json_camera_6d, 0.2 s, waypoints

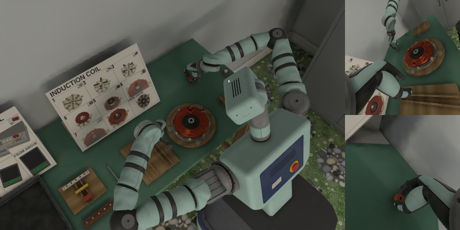R 91 -180 1507, 0 54 84, -70 -60 38, 17, tips 13 26 103, 20 55 104, 5 56 104. L -45 81 1230, 1 54 84, -26 81 -52, 15, tips 13 -20 105, 12 -59 105, 6 -37 62. Base. Camera 1960, 0 -53 -84
{"right": {"position": [0.091, -0.180, 1.507], "rotation": [-0.715, 0.589, -0.376, -0.699, -0.604, 0.383], "gripper": 0.017, "thumb": [0.013, 0.026, 0.103], "index": [0.020, 0.055, 0.104], "middle": [0.005, 0.056, 0.104]}, "left": {"position": [-0.045, 0.081, 1.230], "rotation": [0.965, 0.217, -0.146, -0.261, 0.814, -0.519], "gripper": 0.015, "thumb": [0.013, -0.020, 0.105], "index": [0.012, -0.059, 0.105], "middle": [0.006, -0.037, 0.062]}, "base": [0.000, 0.000, 0.000]}

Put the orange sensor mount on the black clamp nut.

{"right": {"position": [0.090, -0.189, 1.482], "rotation": [-0.712, 0.592, -0.378, -0.702, -0.601, 0.381], "gripper": 0.003, "thumb": [0.013, 0.032, 0.102], "index": [0.020, 0.053, 0.105], "middle": [0.005, 0.052, 0.103]}, "left": {"position": [-0.045, 0.081, 1.230], "rotation": [0.965, 0.217, -0.146, -0.261, 0.814, -0.519], "gripper": 0.015, "thumb": [0.013, -0.020, 0.105], "index": [0.012, -0.060, 0.106], "middle": [0.006, -0.037, 0.062]}, "base": [0.000, 0.000, 0.000]}
